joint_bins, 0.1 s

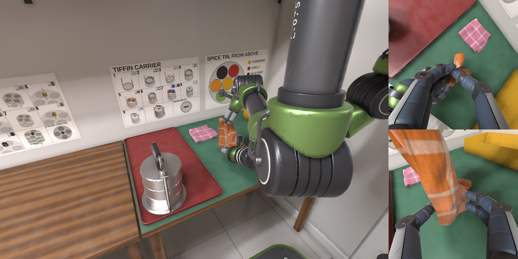R joints -65 6 51 88 48 45, 434 46 71, 77 -46 -45, -51 -86 0, 46, tips 0 -32 145, 12 31 147, -12 31 147. L joints -27 -16 114 2 -41 149, 470 71 210, 44 12 -89, 62 -75 20, 0, tips 0 4 146, 12 -4 146, -12 -5 148. Torso joints 797. Base. Camera -114 466 570, 80 -33 -50, -40 -92 -4

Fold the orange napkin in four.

128 128 128 128 128 128 89 128 130 128 128 126 128 128 126 128 128 128 128 128 128 128 1 128 128 128 128 128 128 128 128 128 128 128 128 128
